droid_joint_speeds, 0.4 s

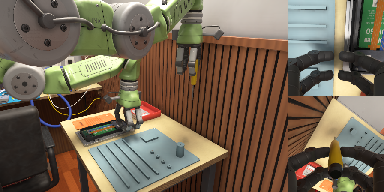R joints -12 36 36 46 105 165 -91, 627 -86 1061, 0 0 -100, -89 -46 0, 11, tips 19 -14 130, 18 13 131, -18 6 130, -18 -6 130. L joints -16 11 22 71 128 137 46, 508 75 854, -7 1 -100, 14 99 0, 6, tips 18 11 131, 18 -11 131, -18 -11 130, -18 11 131. Torso joints 769. Base. Camera 116 -478 1218, 61 72 -34, 76 -65 0

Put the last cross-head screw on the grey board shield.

[0.00, 0.00, 0.00, 0.00, 0.00, 0.00, 0.00, 1.00, 0.000, 0.000, 0.000, 0.000, 0.000, -0.002, 0.000, 0.000, 0.000, 0.000, 0.000, 0.000, -0.44, 0.22, -0.16, -0.12, 0.11, -0.12, 0.53, 0.96, 0.000, 0.000, 0.000, 0.000, 0.000, 0.000, 0.000, 0.000, 0.000, 0.000, 0.000, 0.000, 0.000, 0.000, 0.000, 0.000]
